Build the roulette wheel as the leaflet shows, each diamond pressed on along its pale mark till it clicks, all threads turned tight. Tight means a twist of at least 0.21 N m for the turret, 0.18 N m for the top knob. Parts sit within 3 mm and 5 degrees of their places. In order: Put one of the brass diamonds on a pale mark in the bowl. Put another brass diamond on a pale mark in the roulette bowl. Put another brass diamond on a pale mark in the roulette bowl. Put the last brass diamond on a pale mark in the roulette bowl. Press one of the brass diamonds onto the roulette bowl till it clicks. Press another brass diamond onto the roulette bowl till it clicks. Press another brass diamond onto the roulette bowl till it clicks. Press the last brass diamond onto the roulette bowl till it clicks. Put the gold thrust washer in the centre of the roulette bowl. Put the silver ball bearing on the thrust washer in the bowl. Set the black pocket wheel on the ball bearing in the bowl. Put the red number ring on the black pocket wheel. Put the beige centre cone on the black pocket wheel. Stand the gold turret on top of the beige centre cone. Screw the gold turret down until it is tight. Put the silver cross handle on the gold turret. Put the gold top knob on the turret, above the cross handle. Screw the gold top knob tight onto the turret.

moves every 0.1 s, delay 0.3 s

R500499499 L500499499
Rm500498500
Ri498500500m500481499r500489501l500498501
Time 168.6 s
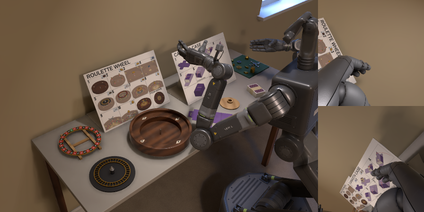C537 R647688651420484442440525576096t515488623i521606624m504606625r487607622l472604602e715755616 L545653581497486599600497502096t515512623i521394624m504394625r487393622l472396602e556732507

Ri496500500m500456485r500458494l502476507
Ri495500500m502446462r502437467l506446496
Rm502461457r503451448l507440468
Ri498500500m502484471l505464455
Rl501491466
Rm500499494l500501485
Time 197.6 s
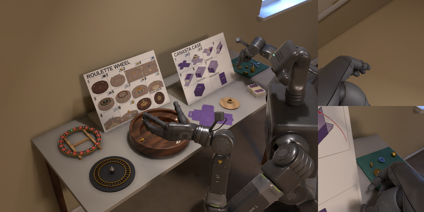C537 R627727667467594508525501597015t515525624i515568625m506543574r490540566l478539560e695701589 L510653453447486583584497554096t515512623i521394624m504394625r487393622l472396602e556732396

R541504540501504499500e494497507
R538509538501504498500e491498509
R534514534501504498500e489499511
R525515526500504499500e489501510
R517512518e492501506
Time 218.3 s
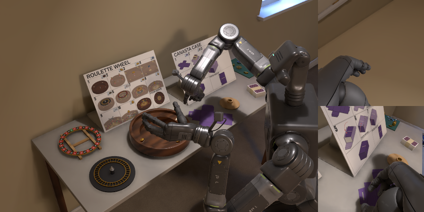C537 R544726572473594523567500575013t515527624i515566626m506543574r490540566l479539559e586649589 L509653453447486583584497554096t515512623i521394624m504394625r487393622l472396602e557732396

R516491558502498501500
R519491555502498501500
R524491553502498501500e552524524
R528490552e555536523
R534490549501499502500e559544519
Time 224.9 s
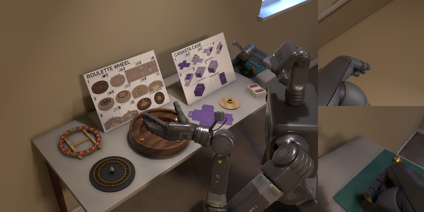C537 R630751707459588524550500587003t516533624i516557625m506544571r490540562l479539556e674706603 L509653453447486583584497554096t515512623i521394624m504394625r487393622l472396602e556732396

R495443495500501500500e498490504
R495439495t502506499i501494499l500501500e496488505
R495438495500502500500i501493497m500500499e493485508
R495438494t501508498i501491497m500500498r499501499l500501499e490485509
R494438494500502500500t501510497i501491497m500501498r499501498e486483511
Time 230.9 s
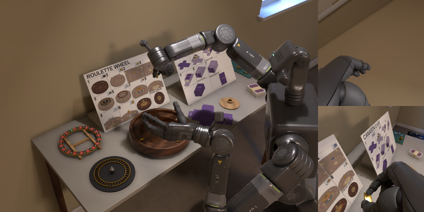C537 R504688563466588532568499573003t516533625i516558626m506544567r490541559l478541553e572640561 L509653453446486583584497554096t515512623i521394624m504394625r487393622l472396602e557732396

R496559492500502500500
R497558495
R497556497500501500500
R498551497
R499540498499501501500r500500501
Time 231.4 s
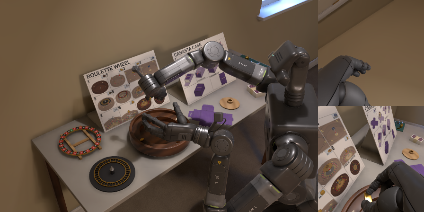C537 R497713552467588534570499571003t516533624i516558625m506544567r490541559l478541553e562655551 L509653453446486583584497554096t515512623i521394624m504394625r487393622l472396602e556732396

R500528498
R501514499
R501504500500500500500
hold
hold
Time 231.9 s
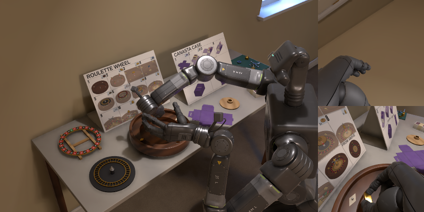C537 R495735550467588534572500570003t516533624i516558625m506544567r490541559l478541553e558669548 L509653453446486583584497554096t515512623i521394624m504394625r487393622l472396602e556732396

hold
hold
hold
R502499501
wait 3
R494501509
R487504517
R485508519
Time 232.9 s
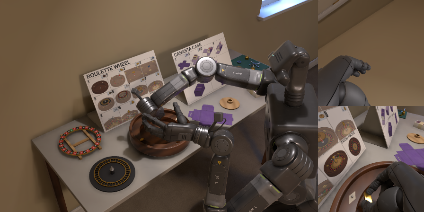C537 R495737550467588534572500570003t516533624i516558625m506544567r490541560l478541554e558670548 L509653453446486583584497554096t515512623i521394624m504394625r487393622l472396602e556732396

R488509515
R494510508e498516497
R498509504e498514498
hold
hold
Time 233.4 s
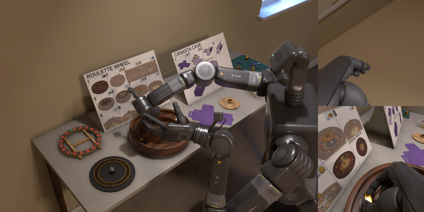C537 R490740556468588534572500570003t516533624i516558625m506544567r490541560l478541554e557675546 L509653453446486583584497554096t515512623i521394624m504394625r487393622l472396602e556732396

hold
Rt500503500i500498500
Rt499500500i500499500
Rt500499500i500501500
Rt500498500i500501500
Rt501498500i500502500
hold
Rt500498500
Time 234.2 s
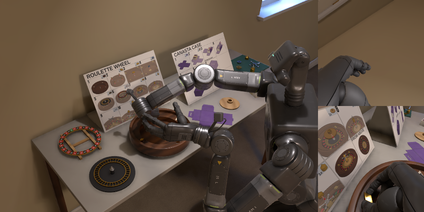C537 R489742557467588534572500570005t516531624i516559626m506544567r490541560l478541554e557678546 L509653453446486583584497554096t515512623i521394624m504394625r487393622l472396602e557732396

hold
hold
Rt500499500
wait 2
R502498499
R503498497
R504498494t499500500i499502500m500500501r500500501l500500501
R506498491t499501500i499503500m500500502r500500502l501499502
R508498491m500500502r500499503l501498503
R510499493m500500502r500498503l501498503
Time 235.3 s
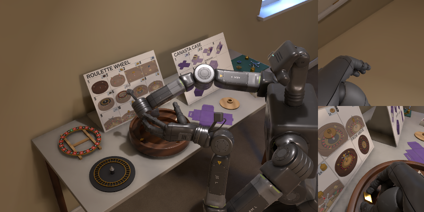C537 R490742556467588534572500570008t517529624i516561626m506544567r490541560l478541554e557678546 L509653453446486583584497554096t515512623i521394624m504394625r487393622l472396602e557732396

R512499498500501500500m500500502r500499503
R514499504m500500502l500500502
R511499509m500500502r500500502
R504499510m500500502
R497499506m500500502l500500501
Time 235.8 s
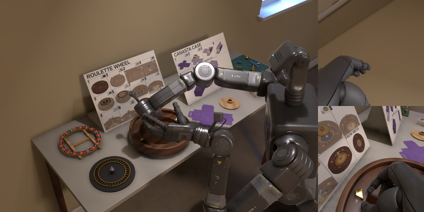C537 R493742552467588534572500570009t516530624i515564626m506544570r490540564l479538557e557675547 L509653453446486583584497554096t515512623i521394624m504394625r487393622l472396602e557732396

R492499501m500500502
R492499498
R493499499
R495499500
R496499501
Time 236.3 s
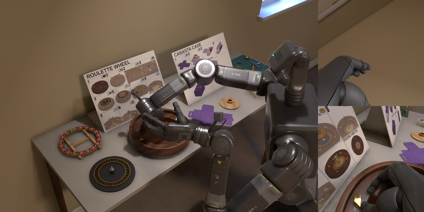C537 R494742555468588534572500569009t516530624i515564626m506544573r490540566l479539559e558675550 L509653453446486583584497554096t515512623i521394624m504394625r487393622l472396602e557732396

R497499502m500499501
R498499502
R499499502
hold
R502499500
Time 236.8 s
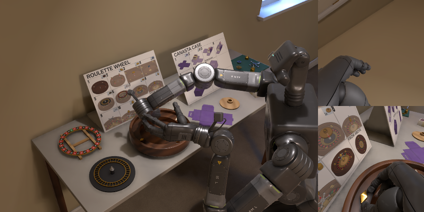C537 R491742555468588534572499569009t516530624i515564626m507544574r490540566l479539559e557677546 L509653453446486583584497554096t515512623i521394624m504394625r487393622l472396602e557732396

R504499498
R504495498
R504488498
R506484496
R511484490
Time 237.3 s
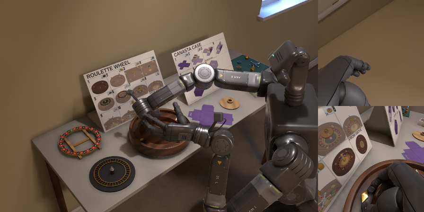C537 R491742555468588534572499569009t515530624i515564626m507543575r490540566l479539559e557677546 L509653453446486583584497554096t515512623i521394624m504394625r487393622l472396602e557732396

R514489487
R514492488
R510495492
hold
hold
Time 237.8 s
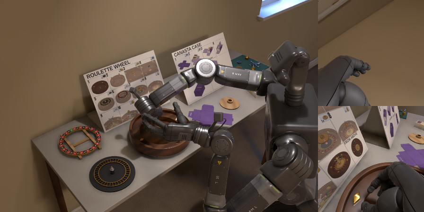C537 R494736551468588534572500569009t515530624i515564626m507543575r490540566l479539559e558672548 L509653453447486583584497554096t515512623i521394624m504394625r487393622l472396602e557732396

hold
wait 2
R509493507t500496500i500504500
R518487514499500499500
R530482525498501499500
R538484532498502498500
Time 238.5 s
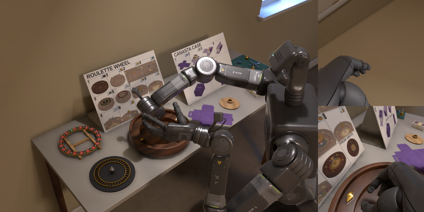C537 R496735549468588534572499569009t515530624i515564626m507543575r490540566l479539559e558670549 L509653453446486583584497554096t515512623i521394624m504394625r487393622l472396602e557732396

R544489537498503498500t500499500
R547495539498502498500
R548500540498502499500
R549502540498502499500
R548503540498502498500
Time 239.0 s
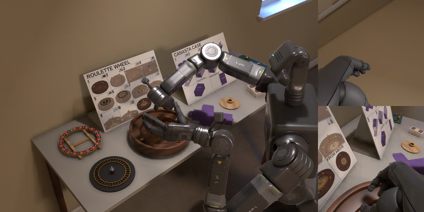C537 R510729560470590533573500568014t515526624i515568626m507543575r490540566l479539559e566661567 L509653453447486583584497554096t515512623i521394624m504394625r487393622l472396602e557732396

R548503540498502498500e539496540
R548504539498502498500e541498537
R548504538498502498500e544499535
R548503539498502498500
R548503539498502498500
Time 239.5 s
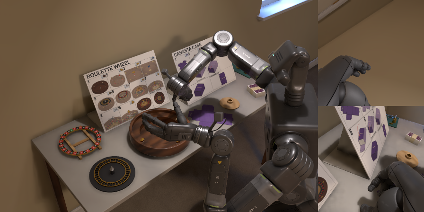C537 R533731580473591530575501566015t515525624i515568626m507543575r490540566l479539559e583657590 L509653453447486583584497554096t515512623i521394624m504394625r487393622l472396602e557732396

R548504540499502498500
R548504540499502498500
R547503539499502498500e562528525
R547503538498502498500e567536521
R547504538498503499500e568543515
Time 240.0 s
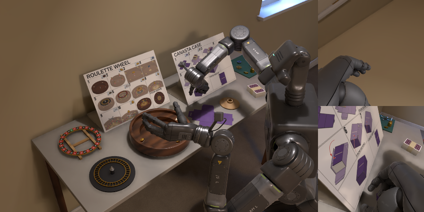C537 R556733599476593528577501564015t515525624i515568626m507543575r490540566l479539559e607660607 L509653453447486583584497554096t515512623i521394624m504394625r487393622l472396602e557732396

R548504538498503499500e568544507
R548503538499502498500e566541499
R549503539499502498500e562534492 Le502500499
R548503538499502498500e557524489
R550504540499503498500e554516485
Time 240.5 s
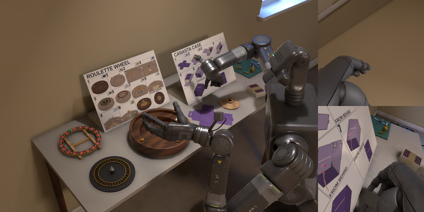C537 R579735618479595525579502561015t515525624i515568626m507543575r490540566l479539559e640677616 L509653453447486583584497554096t515512623i521394624m504394625r487393622l472396602e556732396

R547503539499502499500e548508483
R547503539499502499500e543499482 Le500500501
R547502539499502498500
R547503538499502498500
R546502538499502499500
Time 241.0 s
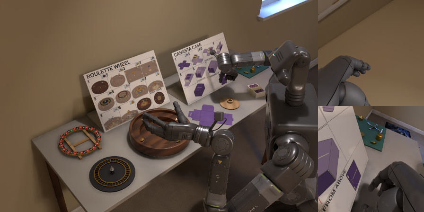C537 R602738637483596522581501559015t515525624i515568626m507543575r490540566l479539559e668688610 L509653453447486583584497554096t515512623i521394624m504394625r487393622l472396602e557732395

R547503538499502499500e525501484
R548504539499502498500e520503486
R546503538499502498500e515502489
R544503537499501498500e512500491
R539502533499501499500e508498494
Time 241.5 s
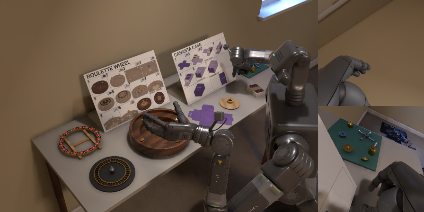C537 R625740657486597520583501556015t515525624i515568626m507543575r490540566l479539559e683687602 L509653453447486583584497554096t515512623i521394624m504394625r487393622l472396602e557732396

R532502526499501499500e504500497
R522501517
R511500509500501499500
hold
hold
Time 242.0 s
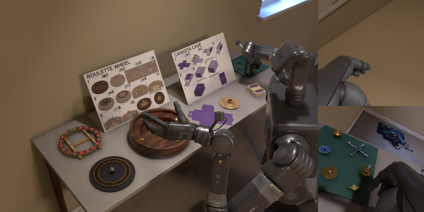C537 R646742674488598517584501554015t515525624i515568626m507543575r490540566l479539559e689688598 L510653453447486583584498554096t515512623i521394624m504394625r487393622l472396602e557732396

hold
hold
hold
hold
R498499498
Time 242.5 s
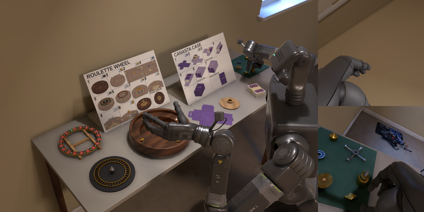C537 R649742676489598517584500553015t515525624i515568626m507543575r490540566l479539559e689688598 L510653453446486583584497554096t515512623i521394624m504394625r487393622l472396602e557732396

R497499498
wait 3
R495504506500499500500
R492510513
R490514516501498500500
R491515514
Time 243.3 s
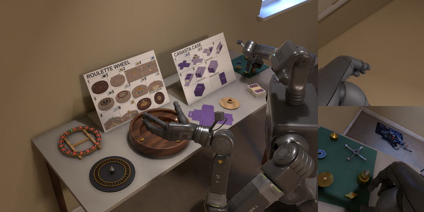C537 R648742676489598517584500553015t515525624i515568626m507543575r490540566l479539559e688688598 L510653453447486583584497554096t515512623i521394624m504394625r487393622l472396602e557732396

R494514508
R497512503e495503503
R499507499e499504500
R500502499500500501500
R500499499
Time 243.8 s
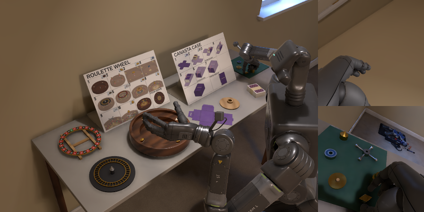C537 R645749682489598518583500555015t515525624i515568626m507543575r490540566l479539559e682687602 L509653454447486583584497554096t515512623i521394624m504394625r487393622l472396602e557732396

hold
hold
Rt500505500i500495500
hold
Ri500494500
Rt500504500i501494500
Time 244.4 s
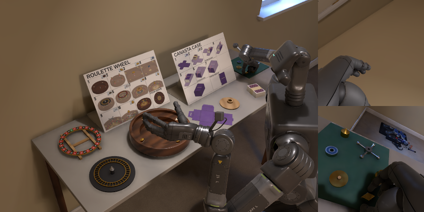C537 R645751682488598518583500555015t515525624i515568626m507543575r490540566l479539559e682688602 L509653453446486583584497554096t515512623i521394624m504394625r487393622l472396602e556732396

Ri501494500
Rt500504500i501493500
Rt500502500i500498499
Rt500504499i500495498m500500499
Rt500508497i501491496m500500497r500501498l500501498
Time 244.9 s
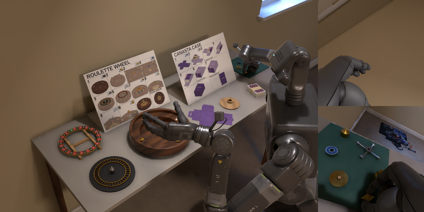C537 R645751682488598518583500555004t515532624i516559626m507543575r490540566l479539559e682688602 L509653453447486583584497554096t515512623i521394624m504394625r487393622l472396602e556732396

Rt501512496i502488496r500500497l501500497
R498494498500499500500m500500497l501501497
R495486494500498500500t501509497i501491497m500500497r500500497l501501498
R489478486500495499500t501505499i501494499m500500497r500500497l500500498
R480473476500492499500t501504499i501495499m500500497r500500497l500500498
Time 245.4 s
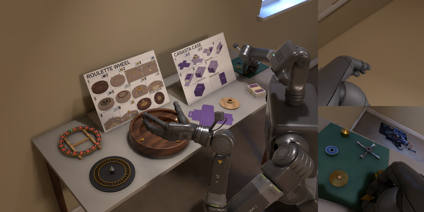C537 R645751682488598518583500555002t515533624i516557625m507543572r490540564l479539557e682688602 L509653453446486583584497554096t515512623i521394624m504394625r487393622l472396602e556732396

R472470467500490500500m500500497r499501498e510500493
R467468462500488500500t501506499m500501498l500501499e508501494
R466470461500487500500t500507498i501493497m500501498l500501499e505501496
R464474459500486500500t500508498i501492497m500501498r500501499l500501499e503499498
R462478456499486500500t500509498i501491497m500500498r500501498l500501498e499498501
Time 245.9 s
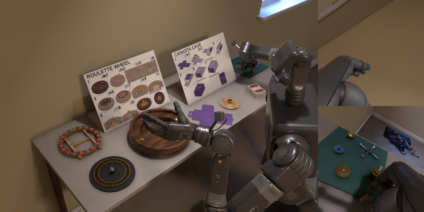C537 R638741674487598516578500563003t515532624i516557626m507544568r490540560l479540554e686687600 L509653453446486583584497554096t515512623i521394624m504394625r487393622l472396602e557732396

R461483455499487500500t501510497i501490497m500500498e495499504
R461489455499487500500t502511496i502489496m500500498r500501498e490499507
R459493454500487500500l500500499e488500509
R460496454500487500500t501511497r500501499e484498511
R460499453499487500500e478498514
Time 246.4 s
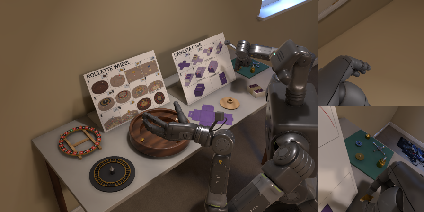C537 R621730654484598513562500579003t515532624i516557626m507545565r490542558l478542552e687687600 L510653453446486583584498554096t515512623i521394624m504394625r487393622l472396602e557732396

R459499453499487500500t501509498i501491497e473497516
R459499453500487500500t501506499i501495499e469496517
R460500453500487500500t501505499i501496499m500500501r500500501l501500501
R460499453499487500500i501495498m500500502
R460498454499487500500r500499502l501499502
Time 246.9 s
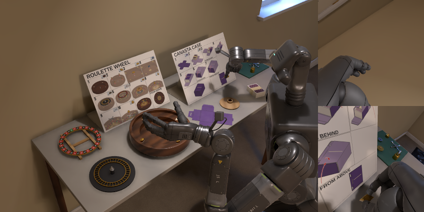C537 R601728631481598509543500590003t515532624i516557625m507545563r490543556l478542551e678686605 L509653453447486583584498554096t515512623i521394624m504394625r487393622l472396602e557732396

R460499453499487500500m500499502
R460499454500487500500
R460500454500487500500e442493510
R460500454500487500500e440490506
R460499453500487500500
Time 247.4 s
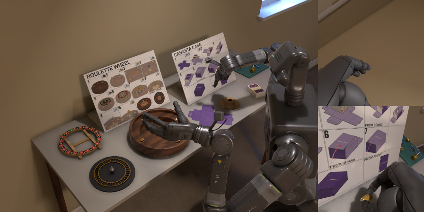C537 R582728609480598505523500597004t515532624i516557625m507544565r490542558l479541553e657683614 L509653453446486583584497554096t515512623i521394624m504394625r487393622l472396602e556732396

R461499454500487500500
R461500453499488500500i500495499
R461501454499489500500
R460503453499489500500t501507498i501493498e440488482
R463507456500487500500t501508498i502492497m500501499r500501499e446480477
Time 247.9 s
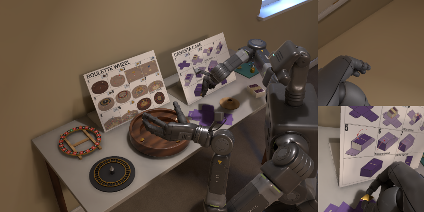C537 R563728586480598501501499600003t515532624i516557625m507544566r490542559l479541553e627679615 L509653453446486583584497554096t515512623i521394624m504394625r487393622l472396602e557732396

R466511460500486501500t501509498i502491497m500501498r500501498l500501499e456482478
R473514467500487501500t501510497i501490497e466495481
R482514477500491501500t501511496i501489496m500500498l500501498
R489510486500495500500
R495504494t500507498i501492497r500501499
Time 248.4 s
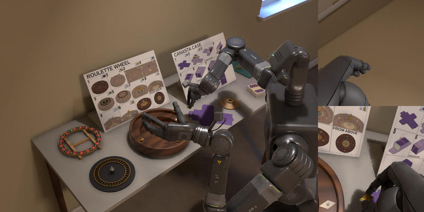C537 R544731564480598496481500598003t515532624i517557625m507545565r490542558l479541553e600673606 L509653453446486583584497554096t515512623i521394624m504394625r487393622l472396602e557732396

Rt501505499i501496499r499500500l500500501
Rm500500502r500499501l501499502
Rr500499502
Rt500505499m500500502
hold
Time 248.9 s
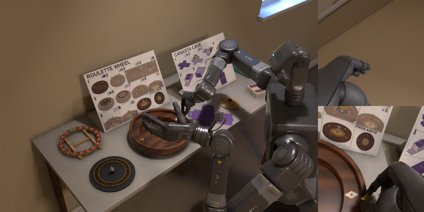C537 R538736557481598495472500596004t515532624i516557625m507545563r490543556l478542551e593675602 L509653453446486583584497554096t515512623i521394624m504394625r487393622l472396602e557732396

R502499500
R503499501
hold
Rm500499501r500500501l500500501
hold
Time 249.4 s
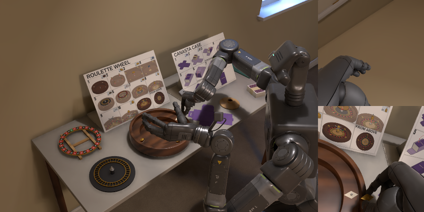C537 R538736558481598495473500596004t515532624i516558626m507545566r490542558l479541553e593675602 L509653453446486583584497554096t515512623i521394624m504394625r487393622l472396602e557732396

hold
R492500498
R484501496
R480504495500501500500
R483507496
R489509498
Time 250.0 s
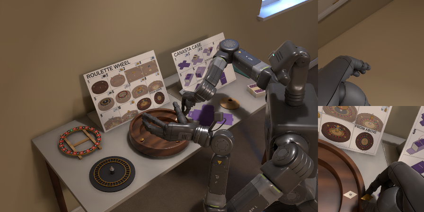C537 R538736558481598495473500596003t515532624i516558626m507544567r490542559l478541554e593675602 L509653453446486583584497554096t515512623i521394624m504394625r487393622l472396602e557732396

R496509499
R500508500
R501507500
R501505500
hold
